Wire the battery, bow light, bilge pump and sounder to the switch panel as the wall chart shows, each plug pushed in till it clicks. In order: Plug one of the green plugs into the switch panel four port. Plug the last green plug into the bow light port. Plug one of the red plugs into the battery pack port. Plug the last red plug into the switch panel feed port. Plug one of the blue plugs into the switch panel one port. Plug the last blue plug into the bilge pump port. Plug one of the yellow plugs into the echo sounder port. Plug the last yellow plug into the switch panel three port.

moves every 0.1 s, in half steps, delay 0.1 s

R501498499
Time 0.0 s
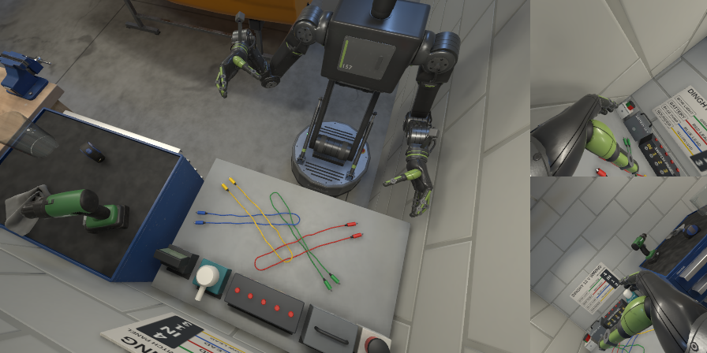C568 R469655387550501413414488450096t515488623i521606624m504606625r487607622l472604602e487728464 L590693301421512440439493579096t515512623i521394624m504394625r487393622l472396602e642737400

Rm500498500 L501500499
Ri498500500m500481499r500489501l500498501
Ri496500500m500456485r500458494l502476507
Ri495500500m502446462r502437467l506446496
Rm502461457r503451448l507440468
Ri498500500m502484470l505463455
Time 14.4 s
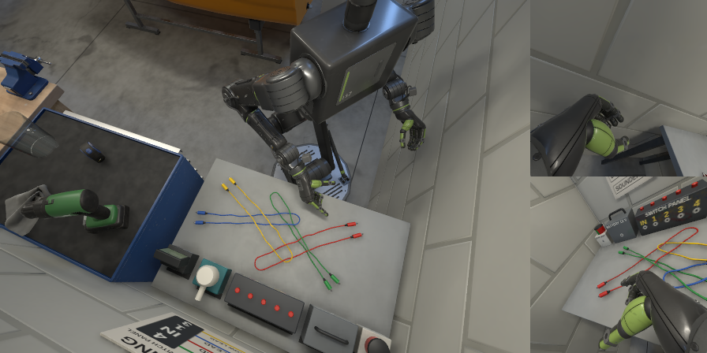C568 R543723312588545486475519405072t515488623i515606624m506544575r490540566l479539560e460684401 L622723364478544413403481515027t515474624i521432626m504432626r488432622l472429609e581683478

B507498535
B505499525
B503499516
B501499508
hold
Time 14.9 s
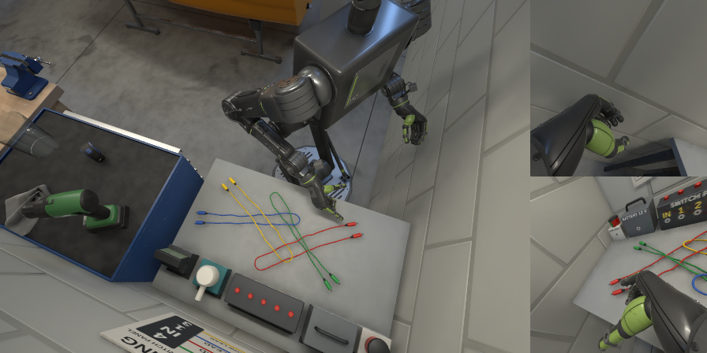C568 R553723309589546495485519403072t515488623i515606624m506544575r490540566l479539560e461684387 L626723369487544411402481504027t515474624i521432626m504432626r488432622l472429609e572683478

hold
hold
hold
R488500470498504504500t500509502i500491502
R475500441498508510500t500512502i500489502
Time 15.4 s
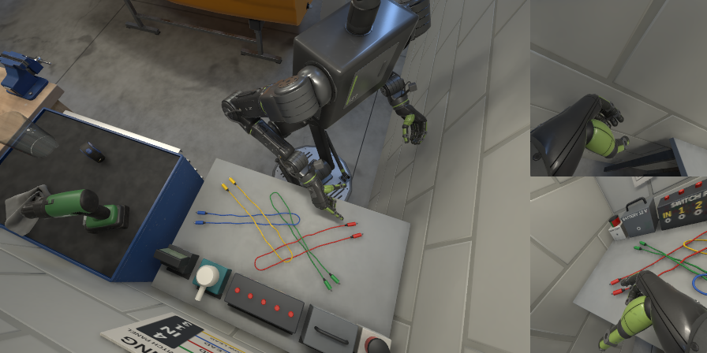C568 R553723308589546495484519403071t515488623i515605624m506544575r490540566l479539560e461684387 L626723369487544411402481504027t515474624i521432626m504432626r488432622l472429609e571683478

R469500422498510513500t500513501i500487500
R465502415498512513500t500509498i500489494
R463504409497514514500t500509492i500489488
R464504411498514515500t500511485i501489484e501524445
R465504412498514518500t501510484i501490488e501522439
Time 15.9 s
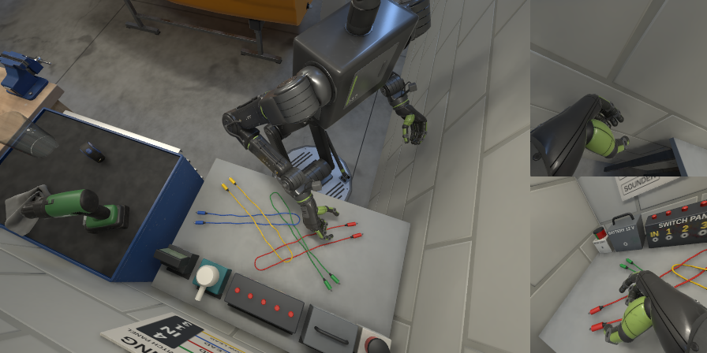C568 R543724286581556484472514405040t515508620i516582616m506544575r490540566l479539560e461691375 L626723369487544411402481504027t515474624i521432626m504432626r488432622l472429609e571683478

R464506411498514518500t501511489i501490494e507522439
R464508411498512518500t501511496i501491499e509522440
R465510412499512520500i500495500e510520437
R465510412498514521500t500502500i500497500e511518435
R465510415498514521500
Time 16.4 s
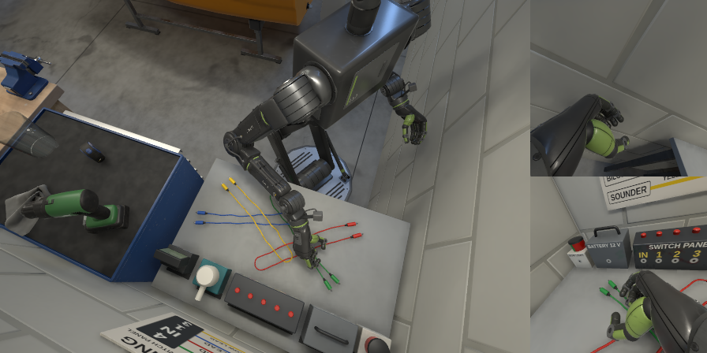C568 R532727261568569474459507409018t517524607i517569608m506544575r490540566l479539560e462697357 L626723369487544411402481504027t515474624i521432626m504432626r488432622l472429609e571683478

R472510428499512520500t500500499
R480508443499508517500t500500499i500498499
R490504468500504508500t500505498i501494498m500500498r500500498l500500498
R496500490500502503500t500501500i500498500m500500499r500500499l501500500
Rt501505499i501496499m500500498r500500498l500500498
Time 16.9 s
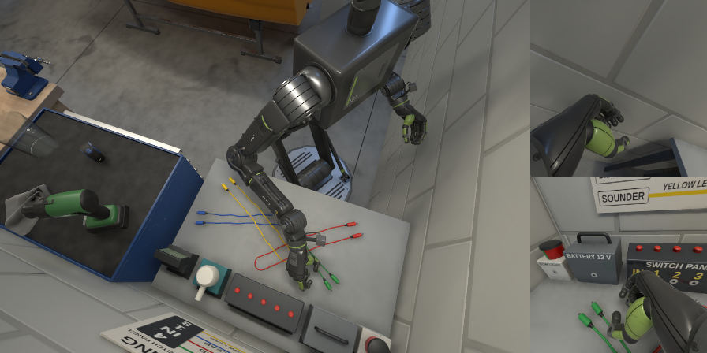C568 R525730246556577469452500412014t517526605i518565607m506544573r490540565l479539559e465699344 L626723369487545411402481504027t515474624i521432626m504432626r488432622l472429609e571683478

R503498500t500500501i499503501m500500501r500500501l500500501
R506500500
R514506495504500507500
R523512487509500516500
R536518480513500523500i500501500
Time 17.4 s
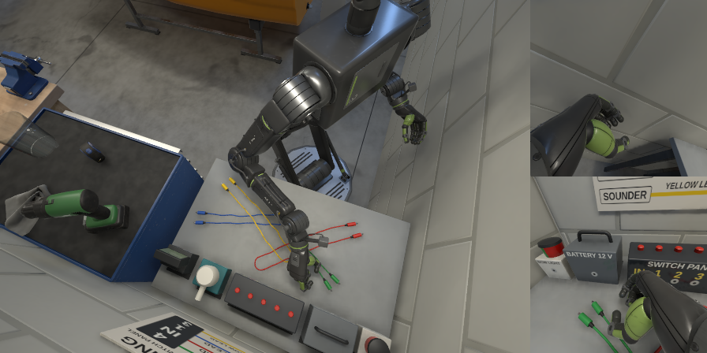C568 R527731245553579471452500412014t517526606i517567608m506544574r490540566l479539560e466700343 L626723369487544411402481504027t515474624i521432626m504432626r488432622l472429609e571683478

R543524479514498527500
R540530479513498526500
R532534484511500520500e539506456
R522534491505500512500
R512530495501500504500
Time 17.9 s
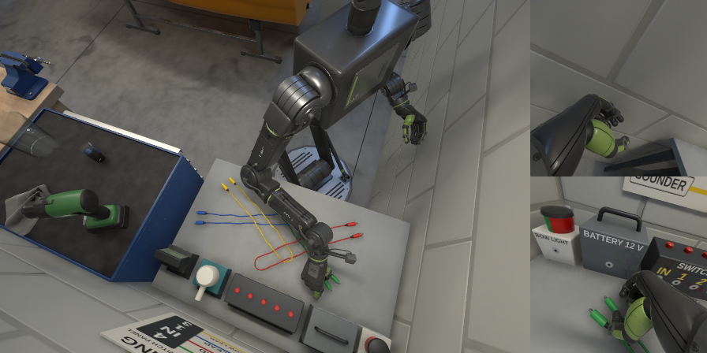C568 R535740241535592481452500412015t517526606i517568608m506544574r490540566l479539560e477703328 L626723369487545411402481504027t515474624i521432626m504432626r488432622l472429609e571683478

R504518499
hold
R501508501501500501500
hold
Rt500505500i501495500
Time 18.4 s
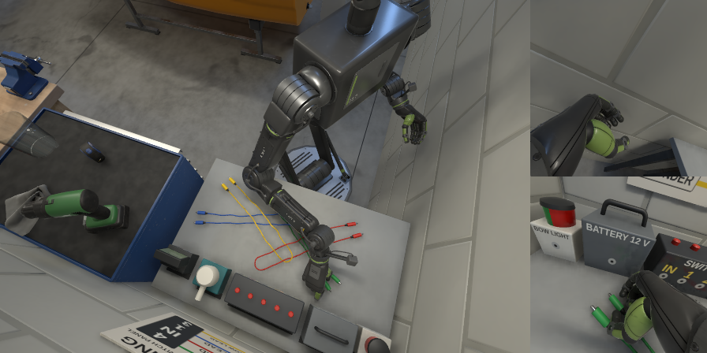C568 R536742240535592481452500412015t518526606i517568608m506544574r490540566l479539560e479703327 L626723369487544411402481504027t515474624i521432626m504432626r488432622l472429609e571683478

R503508500499510501500
R503506503499520501500i500495500
R504506502500524500500i500495500
R504504499500526500500i500495500
R504502499499526501500t501502500i501495500
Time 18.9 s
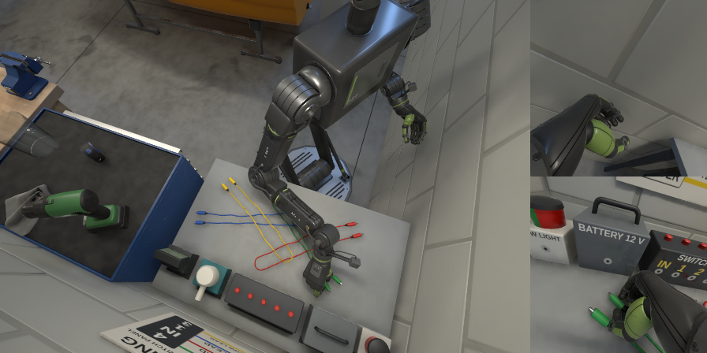C568 R536742240532592477441501420007t517530606i518561608m506544574r490540566l479539560e484706329 L626723369487544411402481504027t515474624i521432626m504432626r488432622l472429609e571683478

R503502500499524501500t500503500i500495500
R501502501499514501500t500501500i500499499
R501502501t501508497i502492496m500500499r500500499l500500499
Rt502515493i503485491m500500497r500500497l501500497
R501502499500502500500t503520489i504481488
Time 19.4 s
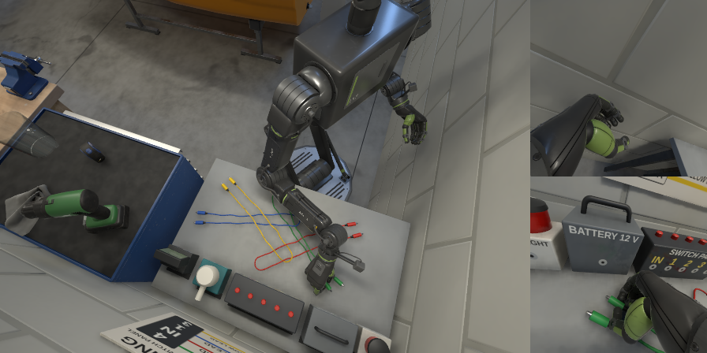C568 R536742240528592473430500428003t517533606i519557608m506544573r490540565l478539559e490708329 L626723369487544411402481504027t515474624i521432626m504432626r488432622l472429609e571683478

Rm500500497r500500497l501501497
R500500500t503519490i503482488m500500497r500500497
Rm500500497r500500497l500500498
Rm500500497r500500497l500500498
hold
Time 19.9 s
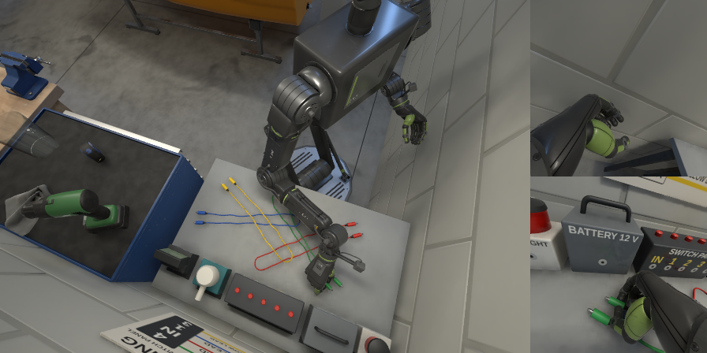C568 R536742240528592472430500429001t517535605i519557608m506544568r490540561l479540555e491708330 L626723369487544411402481504027t515474624i521432626m504432626r488432622l472429609e571683478

R500482500t503519489i504481487m500500497r500501497l500501498
R500458503e493496490
R487444512496510498500m500500497l500501498e490498501
R469446528492520497500m500501498r499501499e488502522
R456458538490528495500
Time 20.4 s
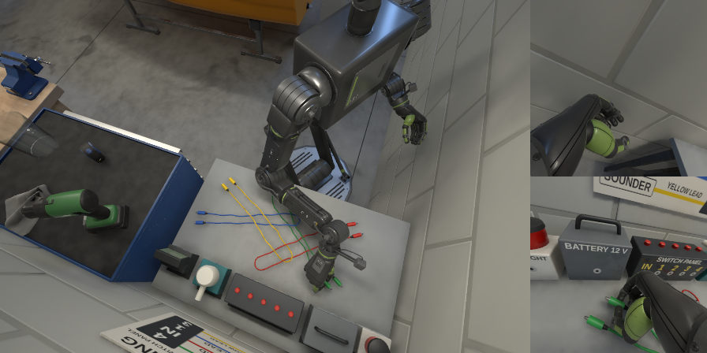C568 R534733242527591469426499433000t517535605i518557608m506544564r491541557l478541552e490708329 L626723369487545411402481504027t515474624i521432626m504432626r488432622l472429609e571683478

R447474543489532494500
R442484543489536494500r500501499
R440488539490538495500
R441492533494536497500e497502538
R438496533497536497500e496502534
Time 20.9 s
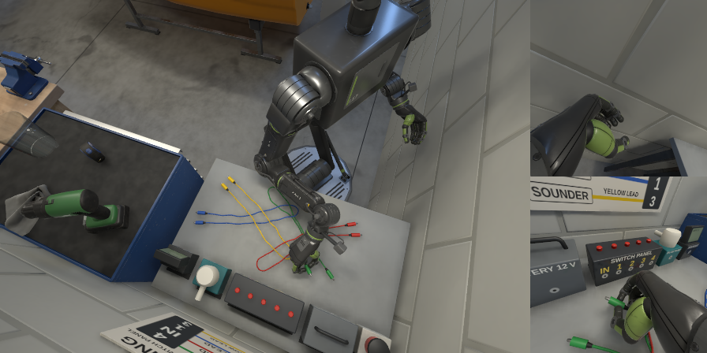C568 R518727253519586453408499460001t517535605i518557608m506545563r490542556l478541551e487710343 L626723369487544411402481504027t515474624i521432626m504432626r488432622l472429609e571683478

R437498529499538499500e502502528
R435502527499538499500e506502524
R434504523501538499500e506502516
R434506520504538499500e510504507
R434508517507538499500e510502499
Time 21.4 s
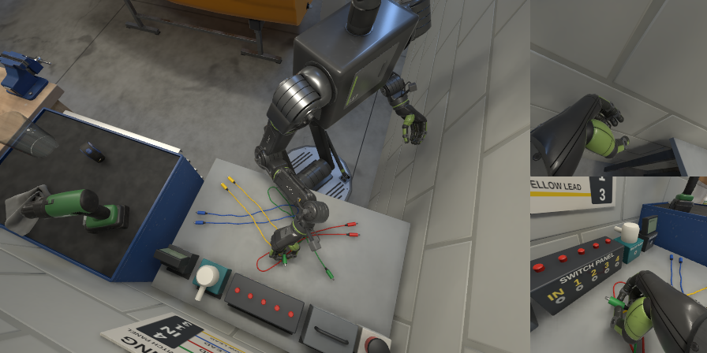C568 R499727261504585448400501495001t517535605i518557608m506545563r490542556l478541551e488710350 L626723369487544411402481504027t515474624i521432626m504432626r488432622l472429609e571683478

R434512514510538499500
R435514509511536500500
R433516507511534500500
R443514506511530500500
R459510503510522499500
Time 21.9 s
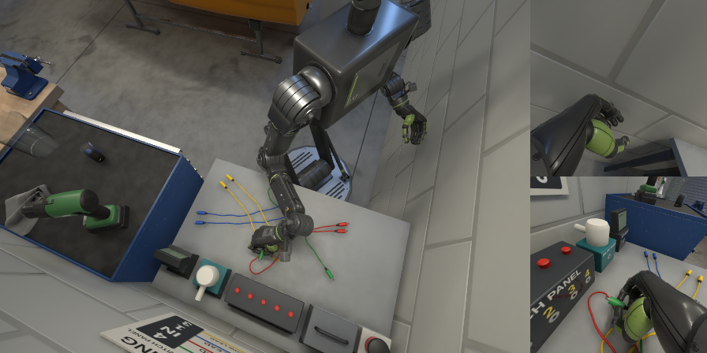C568 R479732265488590458404501529001t517535606i518557608m506545563r490542556l478541551e490711348 L626723369487544411402481504027t515474624i521432626m504432626r488432622l472429609e571682478

R476506500506514500500
hold
hold
hold
hold
hold
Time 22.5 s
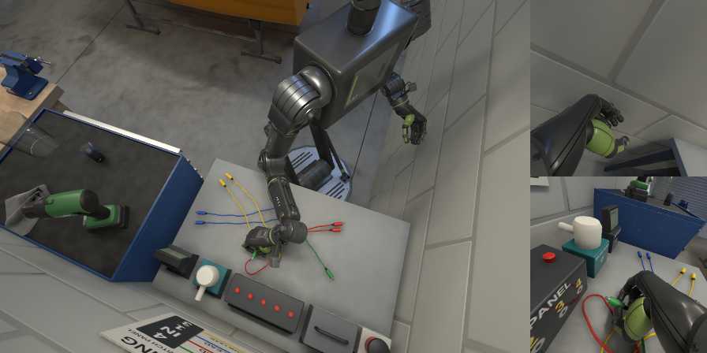C568 R475733265485591462407500537001t517535606i518557608m506545563r490542556l478541551e491711345 L626723369487544411402481504027t515474624i521432626m504432626r488432622l472429609e571682478

hold
hold
hold
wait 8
R503498497501500499500
R498500489506498497500
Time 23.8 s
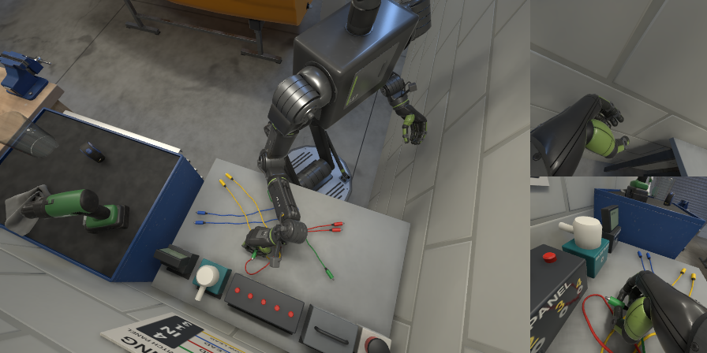C568 R475733265485591462407500537001t517535606i518557608m506545563r490542556l478541551e491711345 L626723369487544411402481504027t515474624i521432626m504432626r488432622l472429609e571682478

R492502477513498496500
R487502466519498494500e516498450
R486502461520496492500e528498444
R487500463514496495500e527496453
R490500468509498498500e527496461
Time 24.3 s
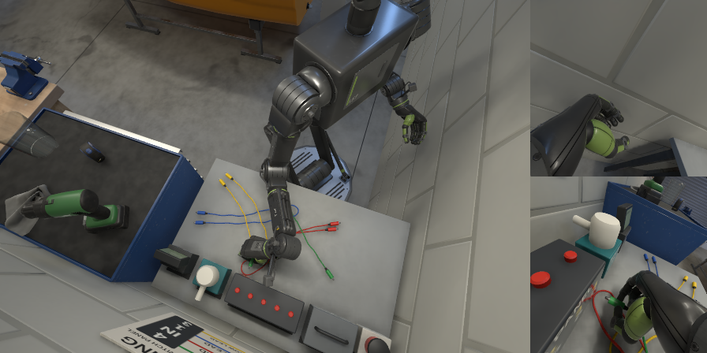C568 R472734258491596475406500534001t517535606i518557608m506545563r490542556l478541551e494710335 L626723369487544411402481504027t515474624i521432626m504432626r488432622l472429609e571683478

R494498479e524498475
R498498486500500500500e518500487
R500496492e514500492
R500494494e516500494
R499496493e516500494
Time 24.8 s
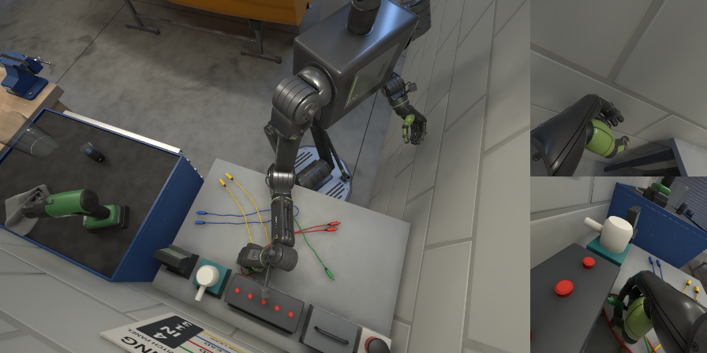C568 R470734253492597478406500534001t517535606i518557608m506545563r490542556l478541551e499710328 L626723369487544411402481504027t515474624i521432626m504432626r488432622l472429609e571683478

R500498492e513500493
Re509500495
hold
hold
R499498490
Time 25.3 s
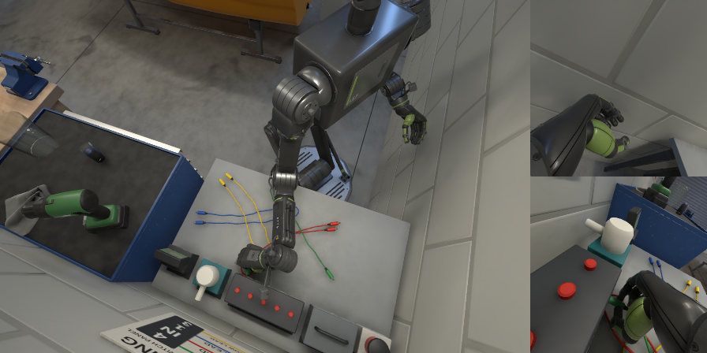C568 R470734252492597477406500534001t517535606i518557608m506545563r490542556l478541551e502710327 L626723369487544411402481504027t515474624i521432626m504432626r488432622l472429609e571683478

R498498483
R495498480
R495498480e511494485
R496498481
R499498484
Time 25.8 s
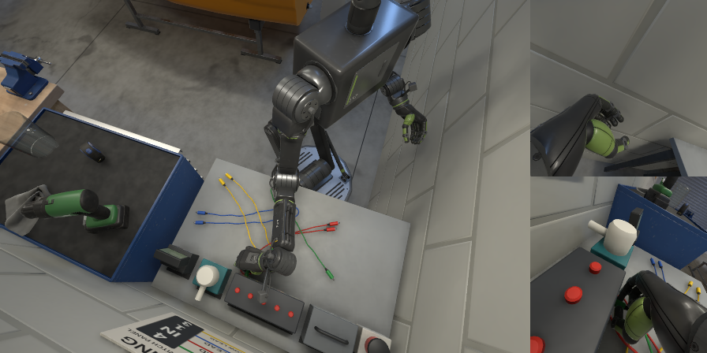C568 R469734251492597478406500535001t516535605i518557608m506545563r490542556l478541551e503709325 L626723369487544411402481504027t515474624i521432626m504432626r488432622l472429609e571683478

hold
hold
R500498492
R503498497
R506498503
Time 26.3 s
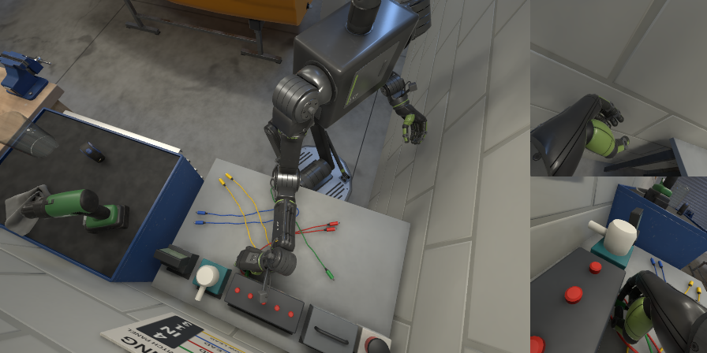C568 R469734251492597477406500535001t516535605i518557608m506545563r490542556l478541551e504709325 L626723369487544411402481504027t515474624i521432626m504432626r488432622l472429609e571683478

R507498507
R505498506
R505498506
hold
hold
R504498504t501515492i503485491r500501500
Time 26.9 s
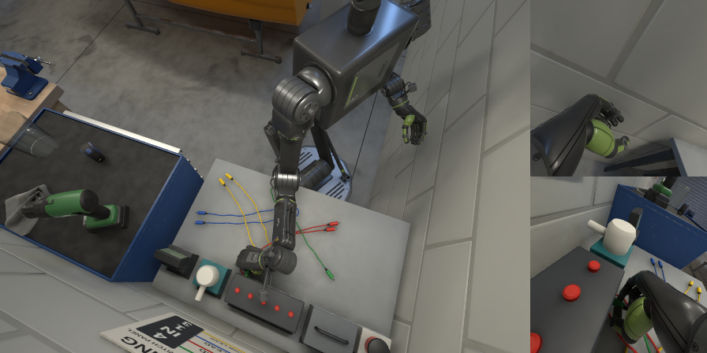C568 R469734251492597477406500534001t518535606i518557608m506545563r490542556l478541551e504710327 L626723369487545411402481504027t515474624i521432626m504432626r488432622l472429609e571682478

Rt500505498i501494498
Rt500499500i500501500r500499500
Rt500496501i499503499r500499500
Rt500495501i499504499
Rt499490500i499511499m500499505r500500503l500499501
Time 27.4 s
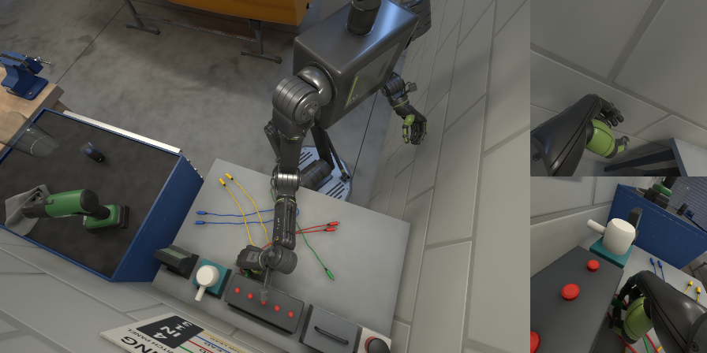C568 R469734252492597477406500534005t518532607i518559608m506545563r490542556l478541551e504710327 L626723369487545411402481504027t515474624i521432626m504432626r488432622l472429609e571682478

Rt499494500m500500506r500499504l500498505
Rt499498499i499505500m500500506r500499507l500499504
R503494500m500500506
R503476506i500499500r500500504l501500502
R507456513500496500500m500500503l500500502
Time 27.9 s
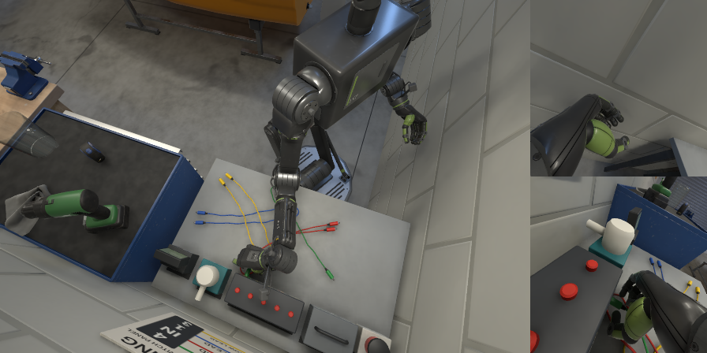C568 R470733252492597477406500534015t517526606i517568608m506544572r490540564l478540556e504710327 L626723369487545411402481504027t515474624i521432626m504432626r488432622l472429609e571682478

R513444526497484500500r500500502l500500502
R523442536494474500500m500500501l500500502
R538456533487472498500
R552478520479472498500e502512561
R559496511475474496500
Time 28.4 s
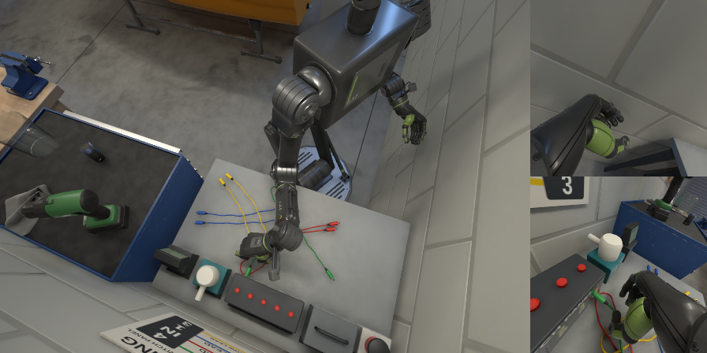C568 R476720259498595469401503516015t517526606i517568608m506544574r490541566l478540559e503711335 L626723369487544411402481504027t515474624i521432626m504432626r488432622l472429609e571682478

R564508504472476496500l501499501
R568510500473476498500e503504571
R571510500475474496500e469498564
R575512499475472496500e439492551
R579514497479470498500e424486532
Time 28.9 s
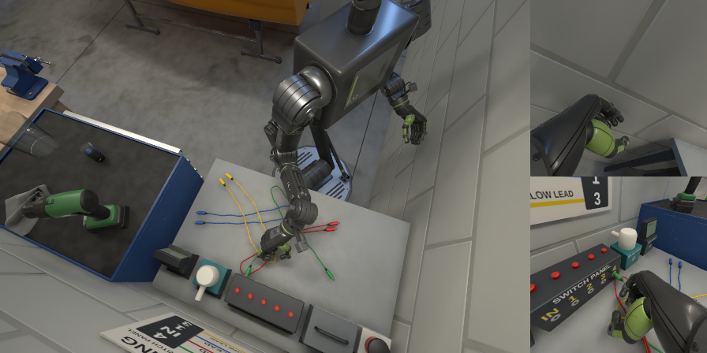C568 R495722259511584447401506490015t517526606i517568608m506544574r490540566l479539560e502713353 L626723369487544411402481504027t515474624i521432626m504432626r488432622l472429609e571683478

R586516496482468498500e419482510
R592518497484466501500e420480487
R595520497489464502500e442484472
R595520494494464503500e478494474
R587516494498468504500e502500476
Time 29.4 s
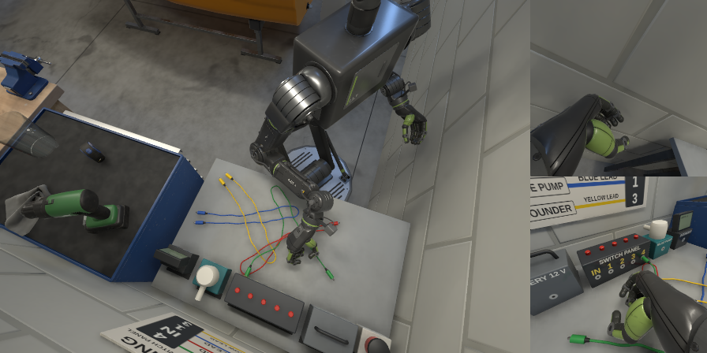C568 R521726258529576441409502459015t517526606i517568608m506544574r490540566l479539560e484709355 L626723369487544411402481504027t515474624i521432626m504432626r488432622l472429609e571683478

R571512494500474506500e508502479
R540506496500484503500e503502486
hold
hold
hold
